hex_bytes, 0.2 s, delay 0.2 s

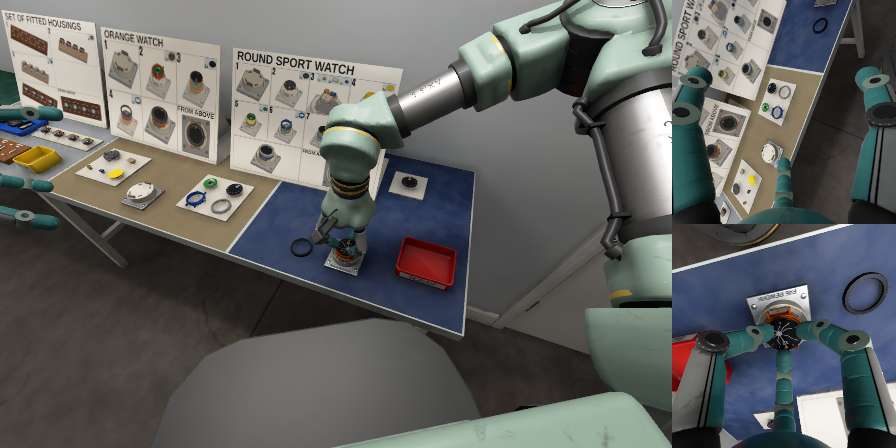R 23 447 332, 0 100 0, -45 0 89, 27, tips 0 -20 145, 20 11 145, -19 11 146. L -400 243 297, 66 59 46, 43 21 -88, 142, tips 0 82 147, 71 -41 147, -71 -41 147. Base. Camera 497, 0 76 65, 100 0 0

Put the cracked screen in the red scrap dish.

7D87E07A67F6817873E998008008008008008008008008007FE7FC802800800800000800800800800800800800800800800800800
